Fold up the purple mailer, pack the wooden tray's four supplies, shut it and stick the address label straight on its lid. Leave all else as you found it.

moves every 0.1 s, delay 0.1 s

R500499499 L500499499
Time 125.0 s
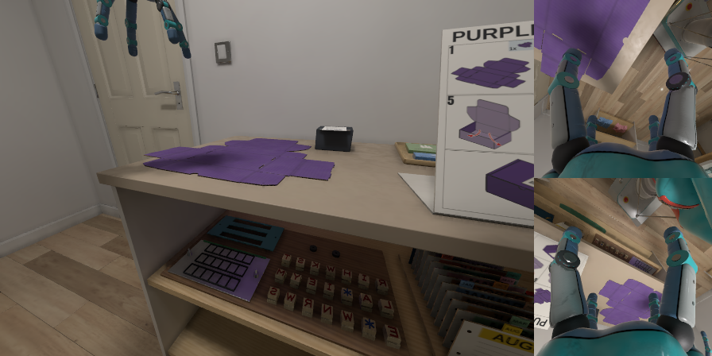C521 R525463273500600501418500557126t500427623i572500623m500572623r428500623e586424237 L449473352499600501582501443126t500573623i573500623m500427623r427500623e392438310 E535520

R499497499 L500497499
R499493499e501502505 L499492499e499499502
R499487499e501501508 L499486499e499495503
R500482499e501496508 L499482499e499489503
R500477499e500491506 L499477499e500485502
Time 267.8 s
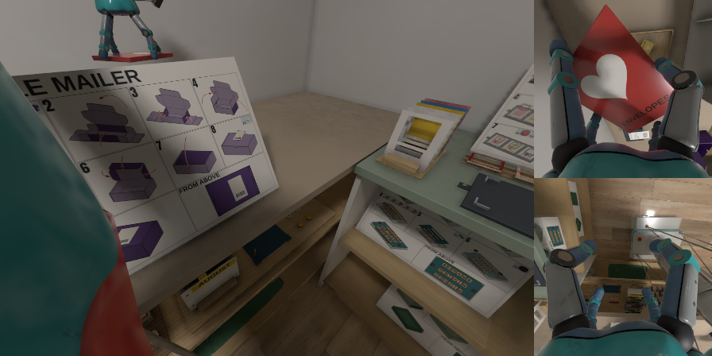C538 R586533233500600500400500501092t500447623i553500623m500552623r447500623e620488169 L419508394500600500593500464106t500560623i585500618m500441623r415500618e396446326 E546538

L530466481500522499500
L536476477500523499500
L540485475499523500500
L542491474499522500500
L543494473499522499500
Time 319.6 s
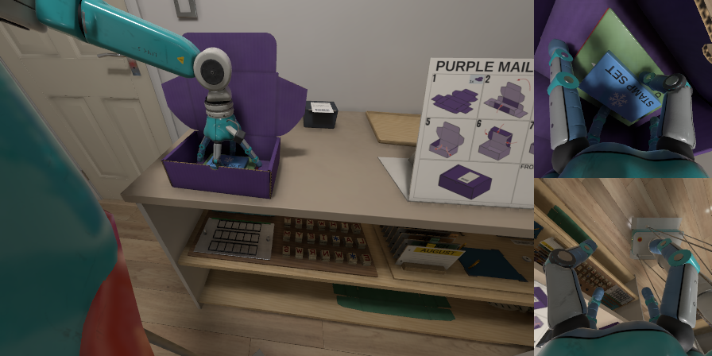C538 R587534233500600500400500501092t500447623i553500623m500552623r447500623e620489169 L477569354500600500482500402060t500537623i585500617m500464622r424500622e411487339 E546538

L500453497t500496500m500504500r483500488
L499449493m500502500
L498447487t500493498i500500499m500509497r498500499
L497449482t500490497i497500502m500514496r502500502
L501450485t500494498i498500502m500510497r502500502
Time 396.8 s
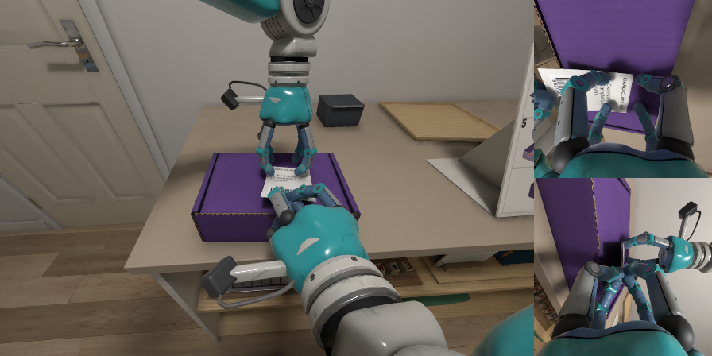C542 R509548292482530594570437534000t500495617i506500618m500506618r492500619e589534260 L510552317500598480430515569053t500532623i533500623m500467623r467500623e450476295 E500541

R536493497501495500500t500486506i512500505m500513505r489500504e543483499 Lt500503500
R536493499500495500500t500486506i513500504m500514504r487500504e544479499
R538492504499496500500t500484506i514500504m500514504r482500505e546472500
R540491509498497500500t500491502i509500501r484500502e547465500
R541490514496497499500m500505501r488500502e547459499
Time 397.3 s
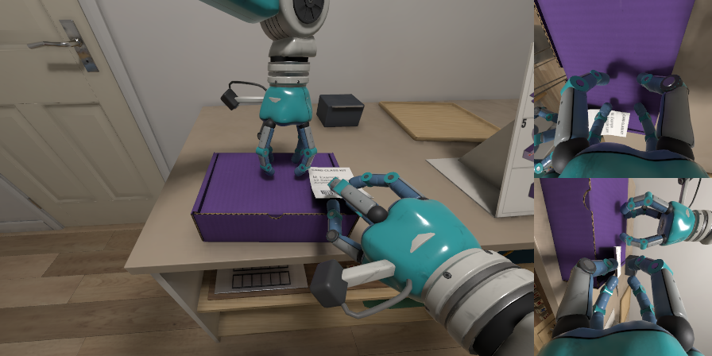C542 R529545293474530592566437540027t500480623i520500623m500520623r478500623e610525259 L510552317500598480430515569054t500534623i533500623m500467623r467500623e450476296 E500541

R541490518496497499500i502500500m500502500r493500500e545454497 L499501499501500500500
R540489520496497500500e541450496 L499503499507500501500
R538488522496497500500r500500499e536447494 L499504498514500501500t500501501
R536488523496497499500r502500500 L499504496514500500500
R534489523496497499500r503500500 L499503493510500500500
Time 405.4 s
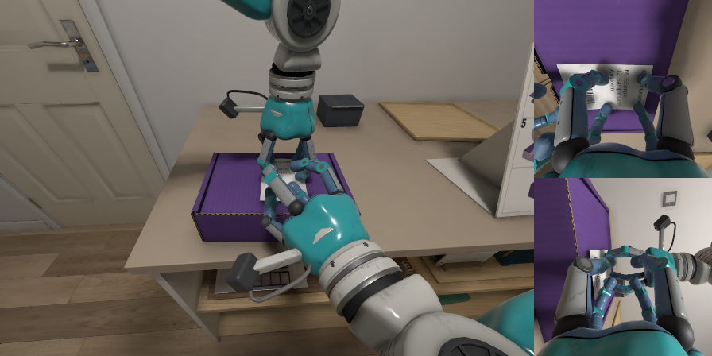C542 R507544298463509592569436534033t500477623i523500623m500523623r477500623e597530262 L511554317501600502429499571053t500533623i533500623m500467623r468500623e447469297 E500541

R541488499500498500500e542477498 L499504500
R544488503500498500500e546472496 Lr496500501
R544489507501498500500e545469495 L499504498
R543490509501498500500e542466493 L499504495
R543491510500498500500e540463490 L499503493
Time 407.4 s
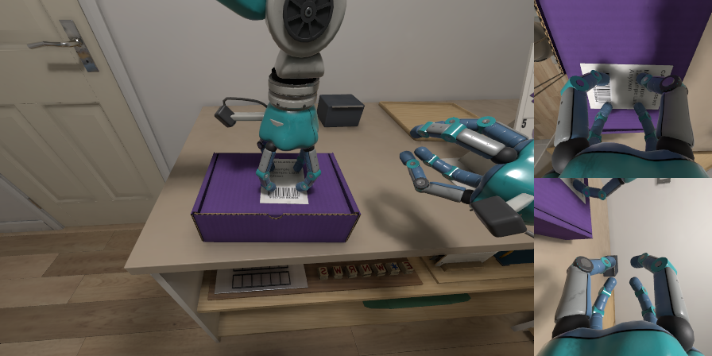C542 R553534305457509590566436538033t500477623i523500623m500523623r477500623e639493252 L511554310501600503429498570053t500533623i533500623m500467623r467500624e446467297 E500541

L500504487r502500499
L500504487e503496499
L499503488i504500501m500495501e503496499
L499503490i505500501r499500500e502500500
Lr498500500
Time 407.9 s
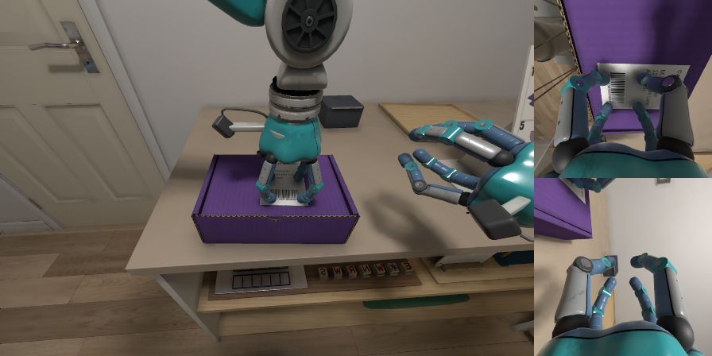C542 R553535305457509590566436538033t500477623i523500623m500523623r477500623e639494252 L510555304500600503429498570053t500533623i533500623m500467623r469500623e447467297 E500541

hold
hold
L500497498m500495502
L500488498
L500480499500500500500i501500500m500497501
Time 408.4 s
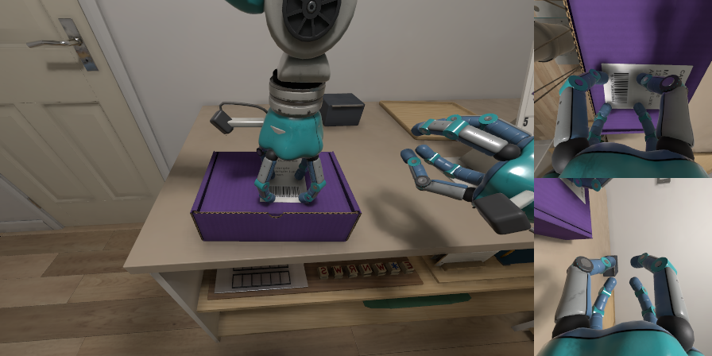C542 R553533305457509590566436539033t500477623i523500623m500523623r477500623e639493252 L510552303500600503429498571057t500533623i536500624m500464624r467500623e446463297 E500541

L500476500499500500500i497500499m500502499
L500482500m500504499
hold
hold
L500499502499500500500
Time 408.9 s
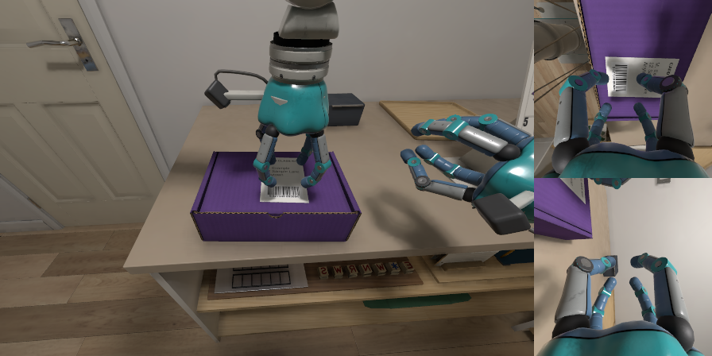C542 R553533305457509590566436539033t500477623i523500623m500523623r477500623e639493252 L510545304500600502429499571054t500533623i534500623m500466624r467500623e445459297 E500541

L500502514497500500500
L500507526496500500500
L500509532495500500500
L499509531495500500500
L499509519497500500500
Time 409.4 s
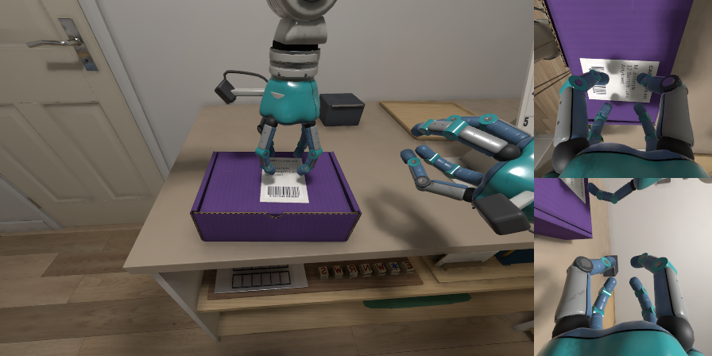C542 R553533305457509590566436539033t500477623i523500623m500523623r477500623e639493252 L510548315500600495429503571054t500533623i534500623m500467624r467500623e446465297 E500541

L500509506
L500509500
L500508500
L500505500
Lr499500501
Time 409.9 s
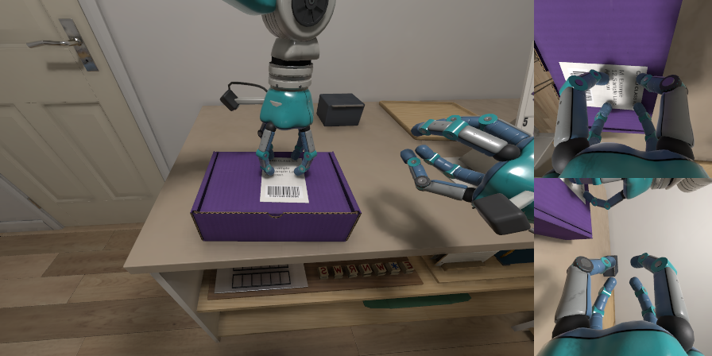C542 R553533305457509590566436538033t500477623i523500623m500523623r477500623e639493252 L511553319500600493429504570053t500533623i534500623m500467624r468500622e449471296 E500541

hold
Lr498500501
L500501499
L499491499
R501498500t500495500i504500500m500505500r495500500 L498478498t500505500i504500500m500496499r492500501
R502496500t500487500i513500500m500513500r487500500 L492464497t500513500i512500500m500487499r486500500
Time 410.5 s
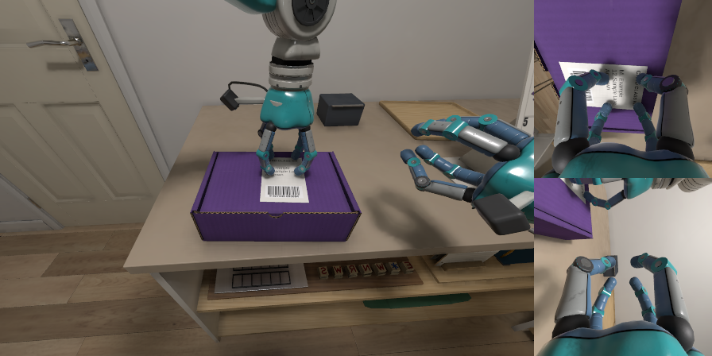C542 R553533305457509590566436539033t500477623i523500623m500523623r477500623e639493252 L510550318500600494429504571054t500533623i534500623m500467624r467500623e447468296 E500541

R504493500t500481500i519500500m500519500r481500500 L484458494t500519500i519500500m500481500r481500500
R505492500 L474461493501500500500
R505492500i510500500 L466468491
R505492500 L460476490501500500500
R505492500 L457482490501500500500
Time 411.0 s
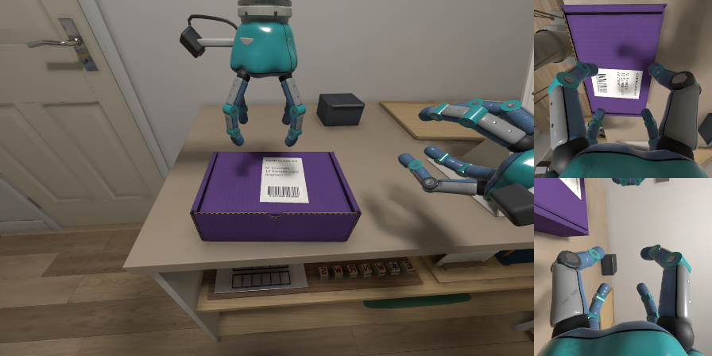C542 R555531305457509590566436539069t500458623i541500623m500541623r459500623e641490251 L500533316500600495429503571090t500552623i551500623m500449623r448500623e434455297 E500541

R505492500 L455486489501500500500
R505492500 L454489489501500500500
R505492501 L454489489501500500500
R504493500 L454489489501500500500
R502495500 L454489489501500500500
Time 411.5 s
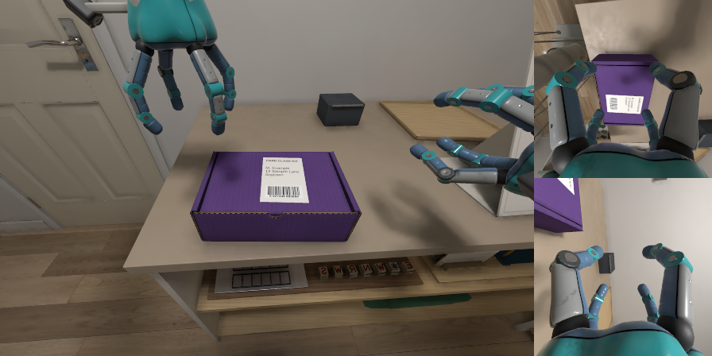C542 R558527306457509590566436539072t500457623i543500623m500542623r458500623e643485249 L476526311501600498429502571092t500553623i553500623m500448623r447500623e410447292 E500541

L457490489501500501500
L473494493
R501499499
L500499500500500500500
hold
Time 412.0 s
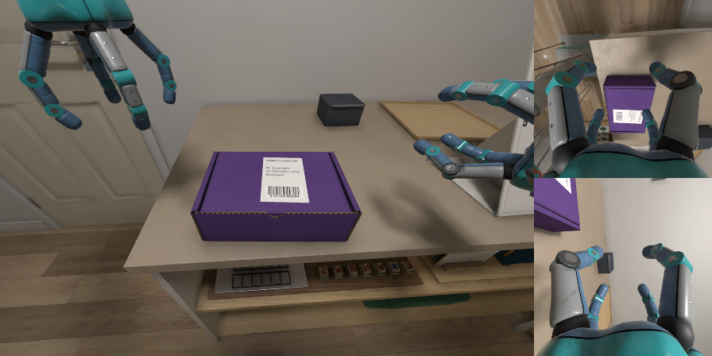C542 R559526306457509590566436538072t500457623i543500623m500542623r458500623e643484248 L459523307500600500429500571092t500553623i553500623m500448623r447500623e395444284 E500541

hold
hold
hold
hold
hold
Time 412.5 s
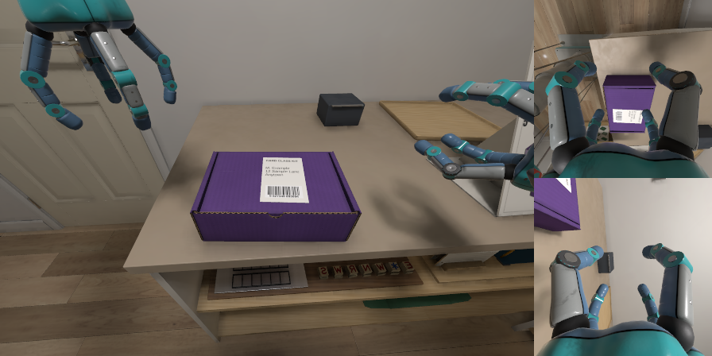C542 R559526306457509590566436539072t500457623i543500623m500542623r458500623e643484248 L459523307500600500429500571092t500553623i553500623m500448623r447500623e394444284 E500541

hold
hold
hold
hold
hold
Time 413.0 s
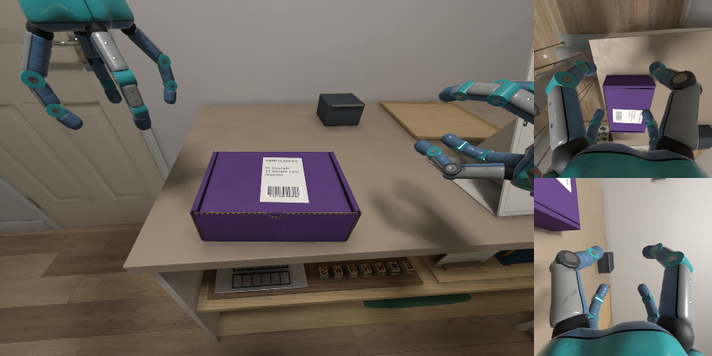C542 R559526306457509590566436539072t500457623i543500623m500542623r458500623e643484248 L459523307500600500429500571092t500553623i553500623m500448623r447500623e394444284 E500541

hold
hold
hold
hold
hold
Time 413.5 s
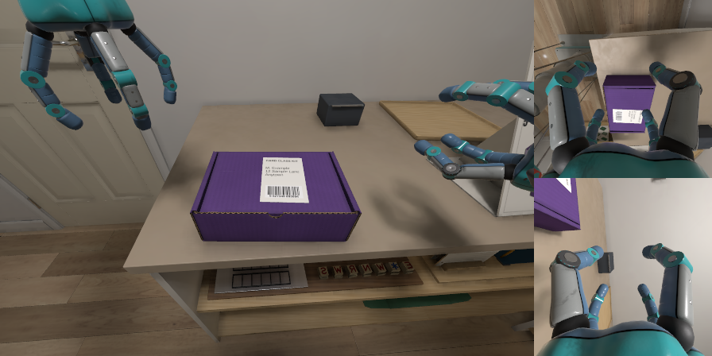C542 R559526306457509590566436539072t500457623i543500623m500542623r458500623e643484248 L459523307500600500429500571092t500553623i553500623m500448623r447500623e394444284 E500541

done
